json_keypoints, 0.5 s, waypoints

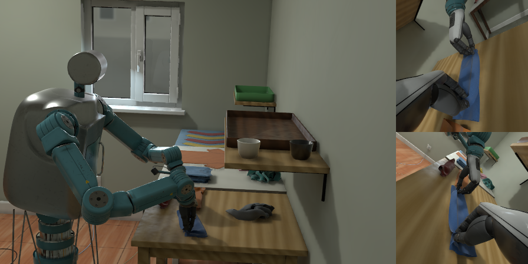R 528 -153 26, 0 1 -100, 33 94 1, 0, tips 14 39 125, 18 51 126, 5 49 126. L 507 25 20, 0 0 -100, -73 69 0, 0, tips 15 -42 123, 20 -55 125, 4 -52 124. Base. Camera 614 -1772 710, -4 98 -21, 100 4 4
{"right": {"points": [528.0, -153.9, 145.8, 524.6, -162.6, 25.8, 531.2, -143.7, 25.9], "thumb": [13.6, 38.8, 125.1], "index": [17.9, 51.5, 125.6], "middle": [5.4, 49.2, 126.2]}, "left": {"points": [506.2, 25.2, 140.3, 499.5, 32.3, 20.3, 514.1, 18.6, 20.3], "thumb": [15.1, -42.1, 122.9], "index": [20.3, -55.4, 125.2], "middle": [3.9, -52.3, 123.5]}, "base": [0.0, 0.0, 0.000]}

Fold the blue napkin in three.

{"right": {"points": [526.4, -159.0, 145.3, 516.2, -187.0, 25.3, 536.5, -130.8, 25.3], "thumb": [15.2, 19.6, 124.3], "index": [21.6, 74.2, 124.9], "middle": [4.2, 74.3, 124.9]}, "left": {"points": [502.4, 29.1, 140.0, 481.1, 50.3, 20.0, 524.5, 8.5, 20.0], "thumb": [15.4, -19.1, 124.7], "index": [21.1, -74.9, 125.7], "middle": [3.9, -73.9, 125.2]}}
